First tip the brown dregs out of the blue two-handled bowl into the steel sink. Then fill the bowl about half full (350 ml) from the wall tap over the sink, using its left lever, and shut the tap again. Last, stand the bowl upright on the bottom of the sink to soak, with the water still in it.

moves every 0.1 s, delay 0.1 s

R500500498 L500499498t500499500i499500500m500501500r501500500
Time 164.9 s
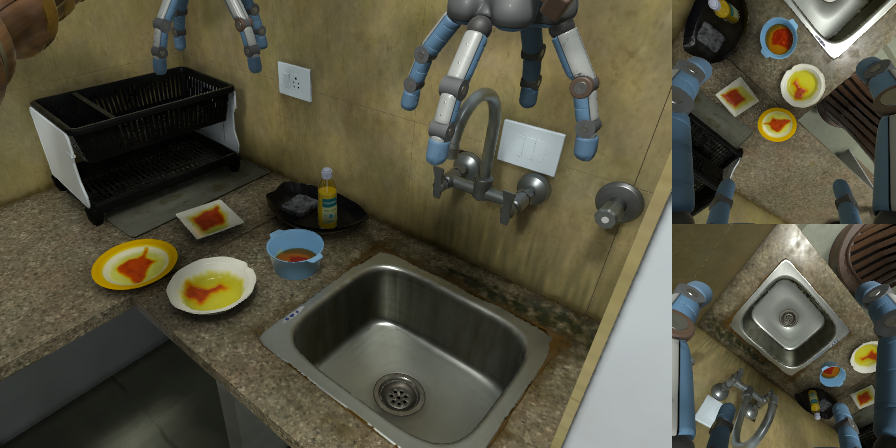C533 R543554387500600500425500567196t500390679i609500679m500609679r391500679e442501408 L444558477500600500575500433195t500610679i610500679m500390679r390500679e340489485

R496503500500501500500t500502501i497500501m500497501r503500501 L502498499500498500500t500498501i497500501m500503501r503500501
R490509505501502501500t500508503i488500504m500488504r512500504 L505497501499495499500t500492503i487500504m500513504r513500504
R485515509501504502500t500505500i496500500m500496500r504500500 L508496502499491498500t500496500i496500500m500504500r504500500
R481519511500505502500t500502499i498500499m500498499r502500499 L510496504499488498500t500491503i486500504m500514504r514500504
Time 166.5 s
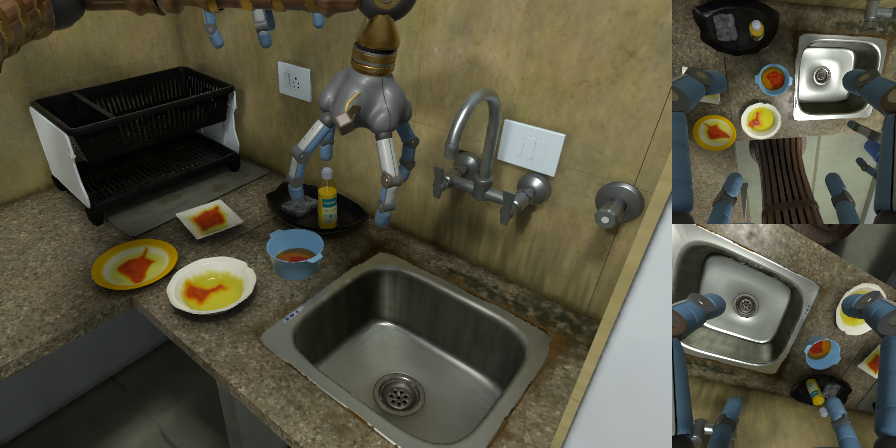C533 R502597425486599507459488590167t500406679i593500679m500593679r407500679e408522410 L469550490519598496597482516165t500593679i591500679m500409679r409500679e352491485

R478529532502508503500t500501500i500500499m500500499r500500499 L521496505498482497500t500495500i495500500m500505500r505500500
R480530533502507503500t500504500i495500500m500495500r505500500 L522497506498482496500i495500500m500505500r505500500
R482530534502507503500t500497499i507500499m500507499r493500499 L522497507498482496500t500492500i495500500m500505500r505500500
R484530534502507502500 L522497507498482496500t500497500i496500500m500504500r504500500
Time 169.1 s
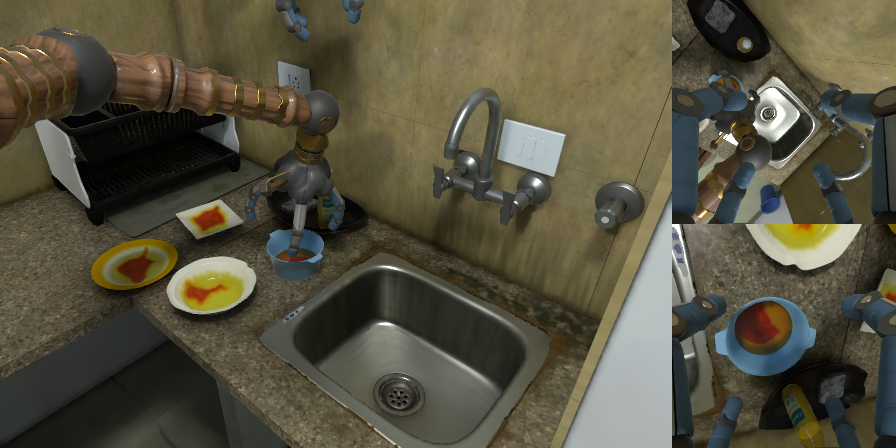C533 R474651483478596519494479598166t500407679i592500679m500592679r408500679e411547409 L494547499531595505561476576114t500567679i567500679m500433679r433500679e368489480

hold
R500499498
R500500498 Lt500497500i497500500m500503500r503500500
R499506499 Li495500500m500505500r505500500
R499513499 Lt500490499i486500498m500514498r514500498
R500519499 Lt500496500i496500500m500504500r504500500
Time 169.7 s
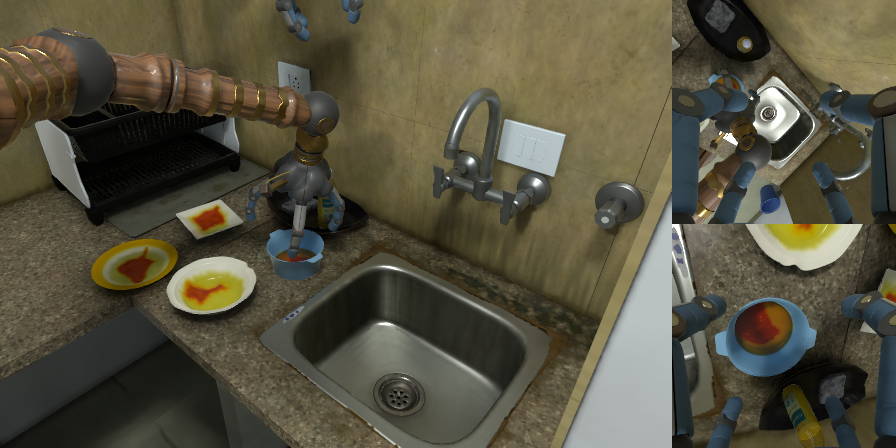C533 R474652483478596519494479598166t500407679i592500679m500592679r408500679e411548409 L494547499531595505561476576110t500565679i565500679m500435679r435500679e368489480

R500523500 Lt500492498i490500498m500510498r510500498
R500526499 Lt500499501i501500501m500499501r499500501
R500525499t500503500i498500500m500498500r502500500 Lt500496499i494500499m500506499r506500499
R500524498 Lt500500501i501500501m500499501r499500501
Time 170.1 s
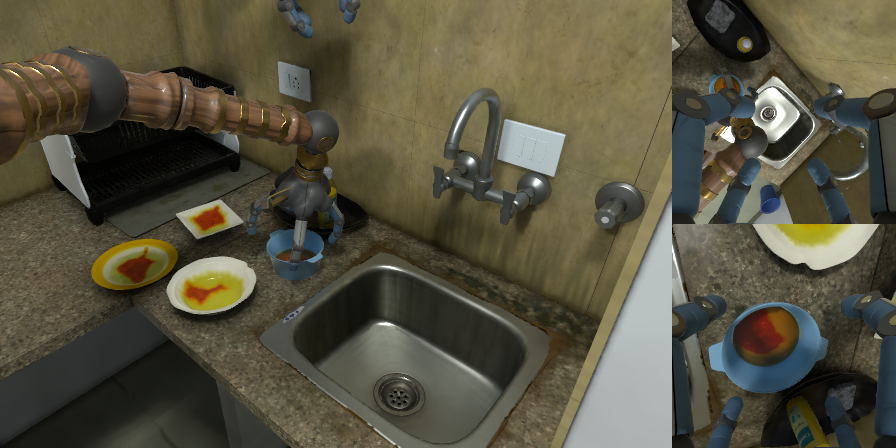C533 R474662483478596519494480598166t500407679i592500679m500592679r408500679e415553408 L494547499531595505561476576092t500557678i555500678m500445678r445500678e368489480

R499522498t500505500i497500500m500497500r503500500 Lt500497500i495500500m500505500r505500500
R500518498t500503501i496500501m500496501r504500501e511518495 Lt500488497i484500496m500516496r516500496
R500513499t500511501i484500501m500484501r516500501 Lt500497500i499500500m500501500r501500500
R500506498t500501500i498500500m500498500r502500500 Lt500494499i492500498m500508498r508500498
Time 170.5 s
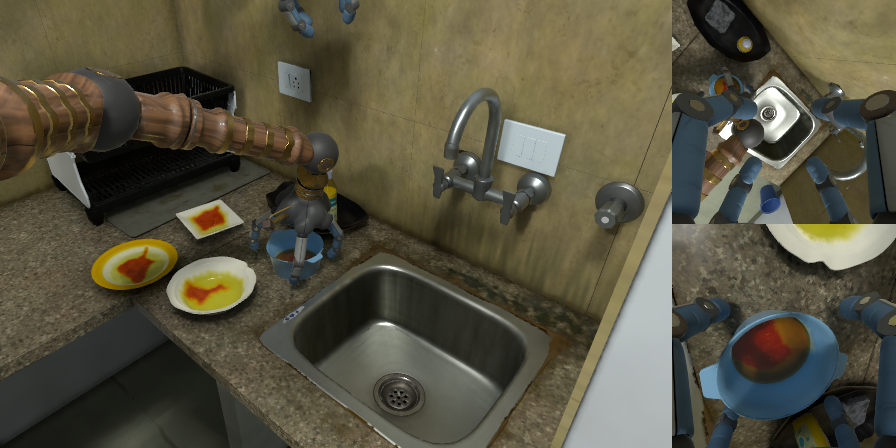C533 R474672483478596519494479598158t500412679i590500679m500590679r410500679e418560407 L494547499531595505561476576083t500553678i550500678m500450678r450500678e368489480

R500501498t500506500i489500500m500489500r511500500 Lt500504502i508500503m500492503r492500503
Rt500495499i506500499m500506499r494500499
hold
hold
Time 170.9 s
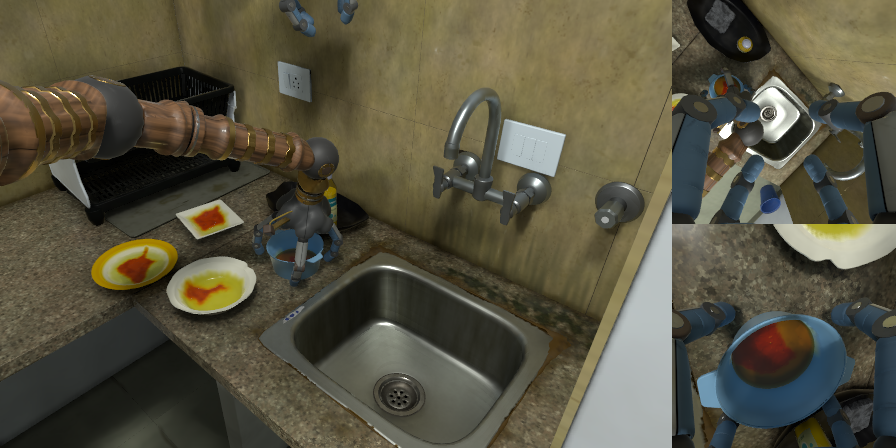C533 R474674483478596519494479598144t500417679i580500679m500580679r420500679e418561406 L494547499531595505561476576082t500552678i551500679m500449679r449500679e368489480

Rt500499500 Li501500500m500499500r499500500
Rt500507500i497500500m500497500r503500500
Rt500513500i491500500m500491500r509500500
Rt500513500i488500500m500488500r512500500
Ri488500500m500488500r512500500
